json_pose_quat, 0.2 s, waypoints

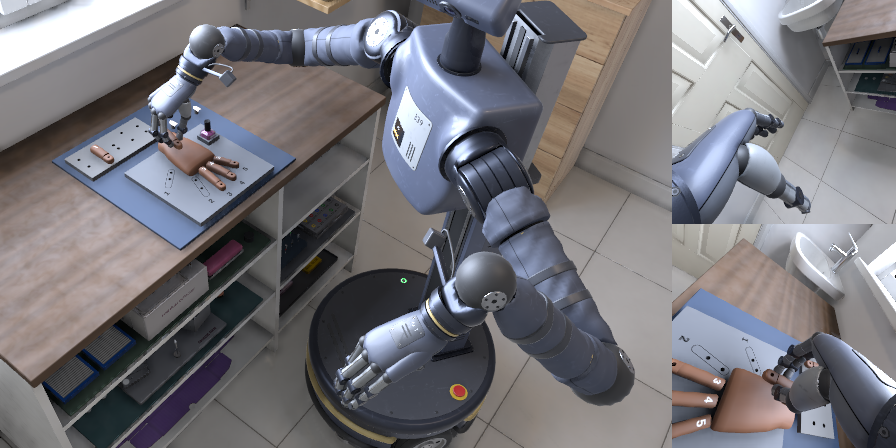R 539 -285 95, 3 2 -100, 91 41 4, 13, tips 15 33 124, 24 61 126, 6 61 125, -10 42 57, -22 42 51. L 350 458 232, 0 0 -100, -100 0 0, 96, tips 15 12 123, 21 -106 124, 4 -106 125, -13 -107 122, -28 -104 102. Base. Camera 622 866 1032, -27 -63 -73, -95 31 8
{"right": {"position": [0.539, -0.285, 0.095], "rotation": [0.009, 0.545, 0.838, 0.018], "gripper": 0.013, "thumb": [0.015, 0.033, 0.124], "index": [0.024, 0.061, 0.126], "middle": [0.006, 0.061, 0.125], "ring": [-0.010, 0.042, 0.057], "little": [-0.022, 0.042, 0.051]}, "left": {"position": [0.350, 0.458, 0.232], "rotation": [0.000, 0.707, -0.707, 0.000], "gripper": 0.096, "thumb": [0.015, 0.012, 0.123], "index": [0.021, -0.106, 0.124], "middle": [0.004, -0.106, 0.125], "ring": [-0.013, -0.107, 0.122], "little": [-0.028, -0.104, 0.102]}, "base": [0.000, 0.000, 0.000]}

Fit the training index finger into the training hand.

{"right": {"position": [0.518, -0.233, 0.096], "rotation": [0.005, 0.549, 0.835, 0.019], "gripper": 0.000, "thumb": [0.016, 0.042, 0.122], "index": [0.023, 0.058, 0.124], "middle": [0.006, 0.058, 0.124], "ring": [-0.010, 0.043, 0.056], "little": [-0.021, 0.042, 0.052]}, "left": {"position": [0.351, 0.458, 0.232]}}
